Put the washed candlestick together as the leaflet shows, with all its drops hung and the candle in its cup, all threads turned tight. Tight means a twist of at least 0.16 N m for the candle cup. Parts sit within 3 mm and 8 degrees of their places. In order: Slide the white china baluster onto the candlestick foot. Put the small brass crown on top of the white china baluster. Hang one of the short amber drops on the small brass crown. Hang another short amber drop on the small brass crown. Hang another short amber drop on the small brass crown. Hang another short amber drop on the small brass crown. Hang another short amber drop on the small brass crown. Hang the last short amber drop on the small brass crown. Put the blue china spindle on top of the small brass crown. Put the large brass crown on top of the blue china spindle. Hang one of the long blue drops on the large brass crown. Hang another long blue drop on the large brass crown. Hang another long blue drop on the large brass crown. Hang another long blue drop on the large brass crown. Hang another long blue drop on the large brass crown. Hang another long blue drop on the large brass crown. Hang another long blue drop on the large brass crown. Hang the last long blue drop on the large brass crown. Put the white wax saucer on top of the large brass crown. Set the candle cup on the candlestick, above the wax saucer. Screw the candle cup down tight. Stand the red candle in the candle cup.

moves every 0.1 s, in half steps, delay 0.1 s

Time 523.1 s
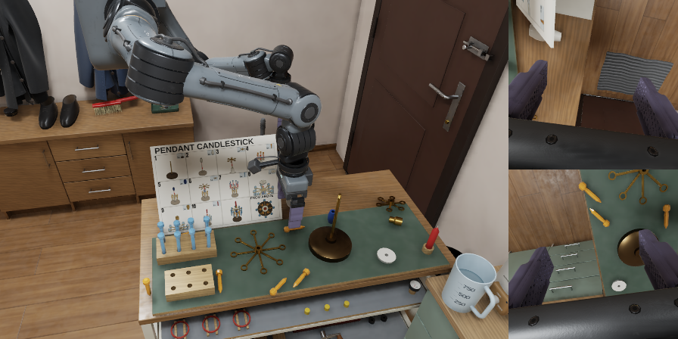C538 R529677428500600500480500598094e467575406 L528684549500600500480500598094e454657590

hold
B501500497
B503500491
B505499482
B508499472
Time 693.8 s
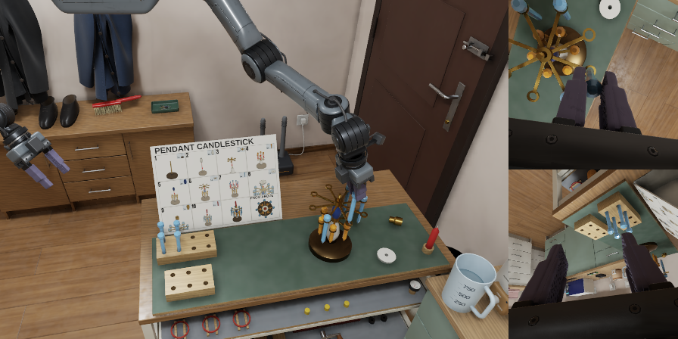C538 R371685465558579480532500595060e276605525 L577681448527595513540501408019e512617515

L498552499
L498562499
L498566499
L498562499
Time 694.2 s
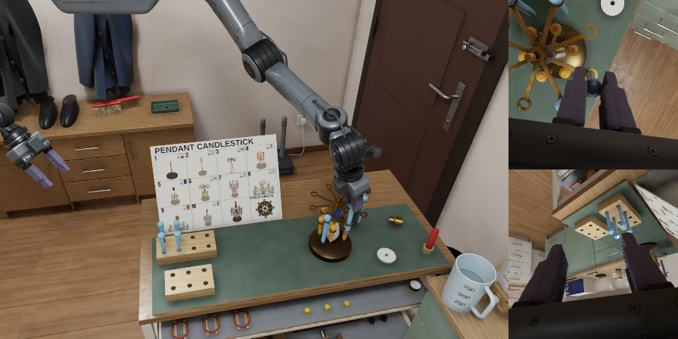C538 R371685465558579480532500595060e276605525 L577692448527595513540501408019e513616513

L500556500
L500540500
L501522498
L500510500
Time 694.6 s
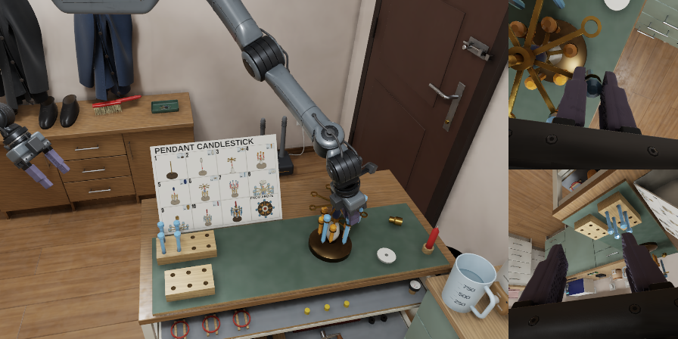C538 R371685465558579480532500595060e276605525 L577704448528595513540501408019e513611505

hold
hold
hold
L498500499500500500515
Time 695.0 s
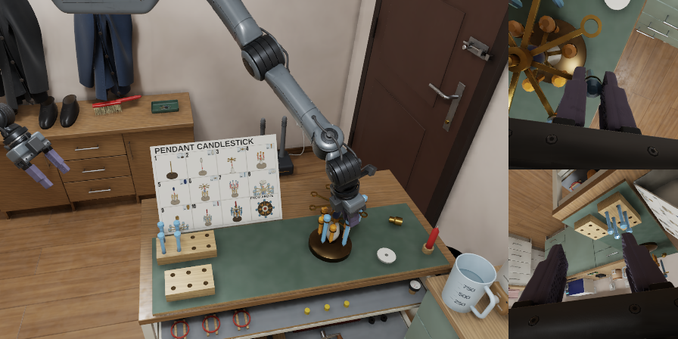C538 R371685465558579481531500595060e276605525 L577706448528595513540501408019e513610504

hold
L500500500
hold
L501498498
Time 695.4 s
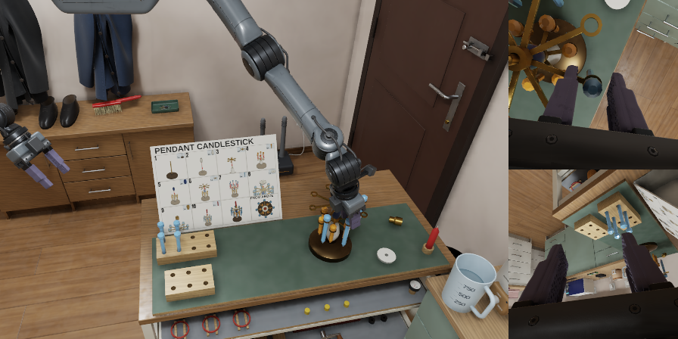C538 R371685465558579481531500595060e276605525 L577706448528595513540501408034e513610504

L497490498
L492476497
L486458495
L478446493e485534539
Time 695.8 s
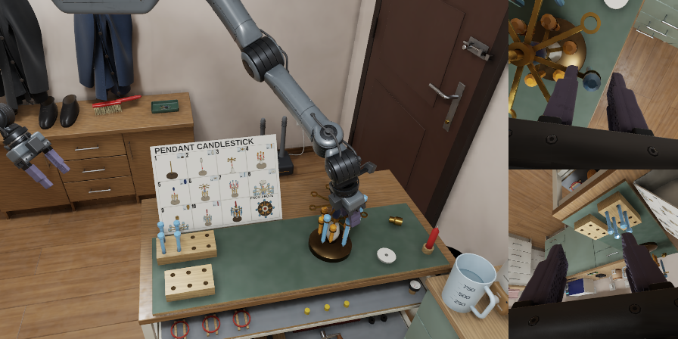C538 R371685465558579481531500595060e276605525 L575702447528595513540501408034e512612507

L456450495500504503500e474542541
L428464498500508507500
L402482504500512510500
L382498503500514513500
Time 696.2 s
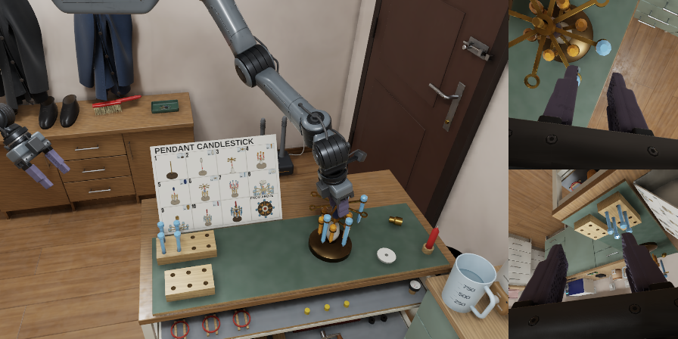C538 R371685465558579481531500595060e276605525 L563692446525596511536501407034e507621516

L372510506499516514500
L372516506498516513500
L374520507498516513500
L374520507498514513500
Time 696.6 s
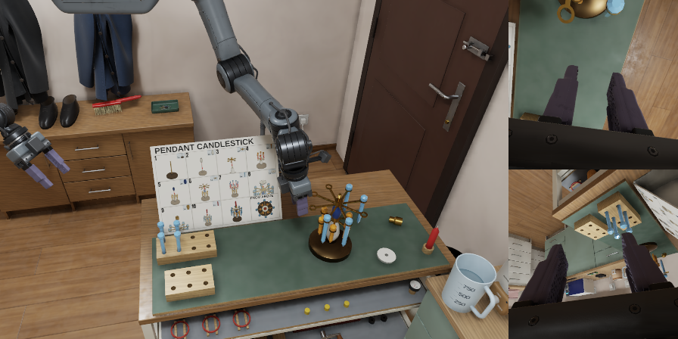C538 R371685465558579481531500595060e276605525 L536694448517598507524503403034e493631525

L374522507499514512500
L374524507499514512500
L377524507497514510500
L377524507497514510500
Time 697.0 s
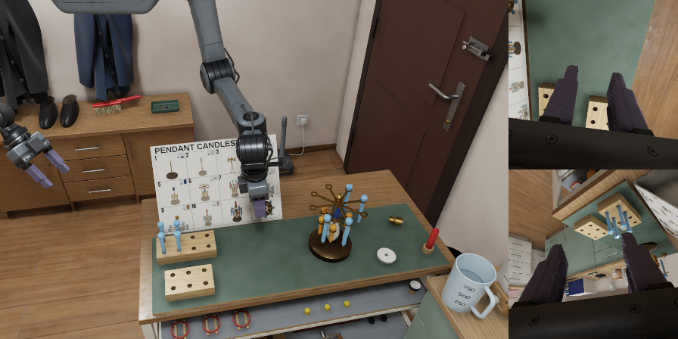C538 R371685465558579481531500595060e276605525 L508698450509599504514503401034e479637532

L377524507497512510500
L377522507496510509500
L377520507497510508500
L378520508498510506500
